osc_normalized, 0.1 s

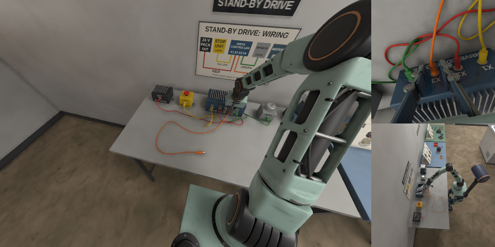R 599 25 62, 34 1 -94, 0 100 1, 31. Base. Camera -7 154 643, 59 16 -79, 25 -97 0

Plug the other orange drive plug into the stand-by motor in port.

[-0.050, 0.015, 0.068, 0.005, 0.009, -0.048, 0.56, 0.000, 0.000, 0.000]
